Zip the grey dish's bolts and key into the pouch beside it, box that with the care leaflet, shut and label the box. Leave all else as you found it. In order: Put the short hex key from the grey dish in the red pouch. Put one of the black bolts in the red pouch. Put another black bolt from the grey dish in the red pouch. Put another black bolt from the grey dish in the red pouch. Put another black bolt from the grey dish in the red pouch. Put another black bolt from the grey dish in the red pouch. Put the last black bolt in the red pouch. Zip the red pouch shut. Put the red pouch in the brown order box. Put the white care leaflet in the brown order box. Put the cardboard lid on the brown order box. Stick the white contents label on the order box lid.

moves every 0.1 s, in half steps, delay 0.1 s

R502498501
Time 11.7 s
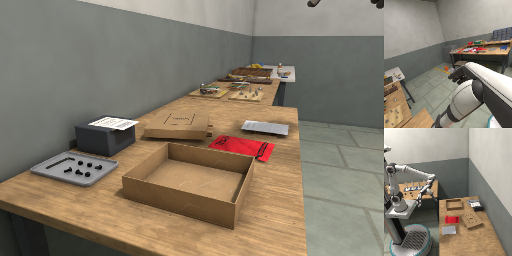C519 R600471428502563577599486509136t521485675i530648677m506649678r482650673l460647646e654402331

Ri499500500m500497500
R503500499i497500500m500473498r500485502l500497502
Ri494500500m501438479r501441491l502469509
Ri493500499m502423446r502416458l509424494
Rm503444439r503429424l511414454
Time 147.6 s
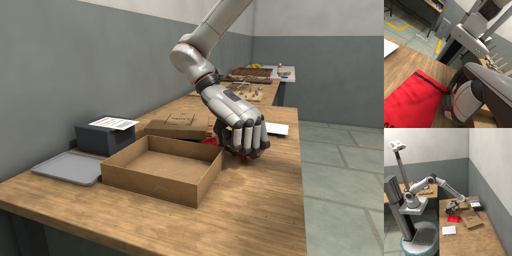C519 R532571394505600497578494438004t524549654i526585657m509562605r486557594l470555585e566442369

R492500507
R492500507
R494500508
R497498507
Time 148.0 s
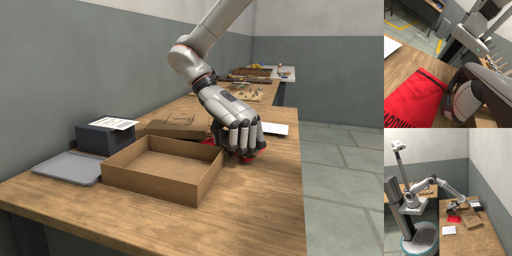C519 R530571396505600497578494438004t524549654i526585657m509562605r486557594l470555585e565444370

hold
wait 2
R501500498
R503504499
R502506501
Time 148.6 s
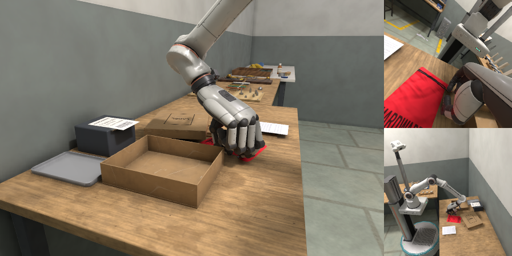C519 R530571396504600497578495438004t524549654i526585657m509562605r486557594l470555585e565444370

R502504501
R502502501
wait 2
R503500499t500505500i500496500
hold
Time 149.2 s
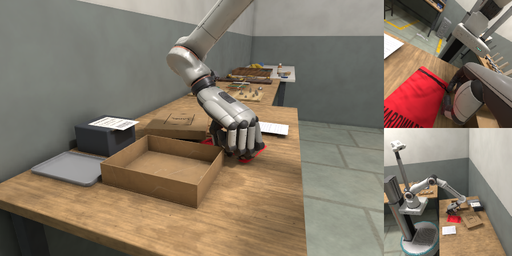C519 R530572396504600497578495438003t524549654i526585656m509562605r486557594l470555585e565444370

R505500498i500496500
R506500496t500503500i500496500
Ri500496501
R504500497t500503501i500496501
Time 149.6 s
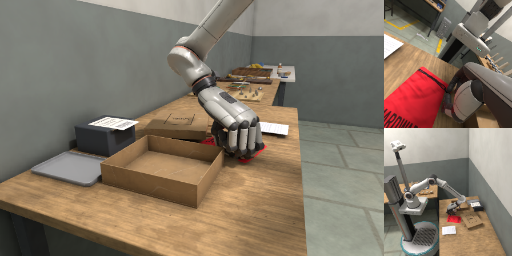C519 R531572396504600497578495438000t524554654i526580656m509562605r486557594l470555585e565444370

Rt500503501i500496501
Rt500504500i500496500
Rt500504500i500495500
Rt500505500
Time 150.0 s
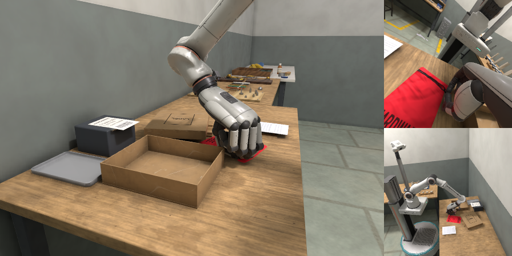C519 R531572396505600497578495438000t524557655i526576657m509561605r486557594l470555585e565444370

Ri500496500
Rt500505499i500495499
Rt502509494i502491495m500500499r500501498l500501498
R502498501t503518489i504483489m500500496r500500496l501500496
R504492502t504525484i505477484m500500495r500500496l501501496
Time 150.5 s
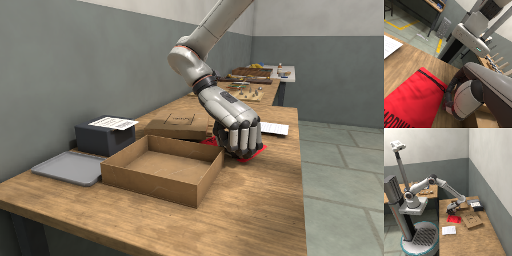C519 R531572396505600497578495438000t524559655i527574657m509561604r486557593l470556583e565443370

R504484502m500500495r500500496l501501496
R504482502t505524485m500500495r500500496l501501496
R504486502m500500496r500501496
Rm500500496r500501496l500501497
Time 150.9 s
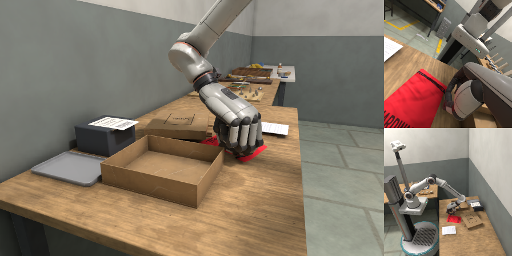C519 R531569396504600497578495438000t524560655i527574656m509562598r486557587l470557578e566442370

R502498501t503518490i503483490m500500496r500501496l500501497
Rm500500496r500501496l500501497
Rt503516490i503485491m500500496r500501496l500501497
R503496499t503512492i502489493m500501496r499501496l500501497
